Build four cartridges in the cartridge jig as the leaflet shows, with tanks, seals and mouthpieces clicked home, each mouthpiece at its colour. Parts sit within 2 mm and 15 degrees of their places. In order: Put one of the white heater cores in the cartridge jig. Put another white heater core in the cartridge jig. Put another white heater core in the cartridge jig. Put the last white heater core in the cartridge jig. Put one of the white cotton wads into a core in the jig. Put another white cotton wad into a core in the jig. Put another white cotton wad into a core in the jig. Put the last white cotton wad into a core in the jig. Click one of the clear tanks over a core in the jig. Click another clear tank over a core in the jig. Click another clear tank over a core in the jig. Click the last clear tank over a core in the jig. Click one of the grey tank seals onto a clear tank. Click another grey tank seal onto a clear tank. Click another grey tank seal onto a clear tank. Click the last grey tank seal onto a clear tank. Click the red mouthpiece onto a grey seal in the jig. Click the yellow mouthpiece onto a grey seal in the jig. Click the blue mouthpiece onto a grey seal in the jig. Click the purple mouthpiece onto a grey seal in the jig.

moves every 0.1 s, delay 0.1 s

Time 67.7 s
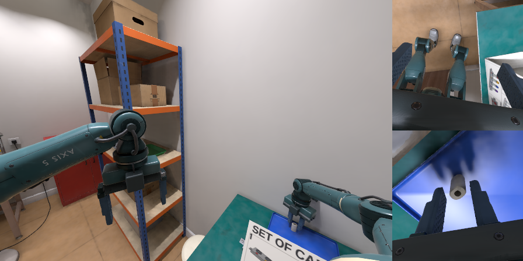C514 R617650375498600501543501410032e606568306 L465568317500600500588500547110e410538271

hold
hold
R500500500500500500468
hold
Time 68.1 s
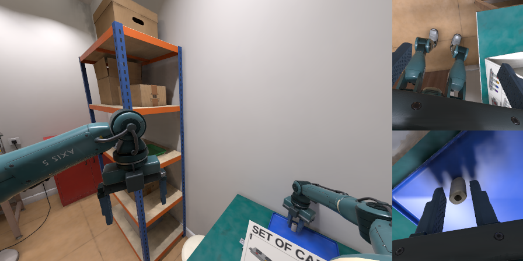C514 R617652376499600501543501410032e605569307 L465568317500600500588500547110e410538271

hold
hold
hold
hold
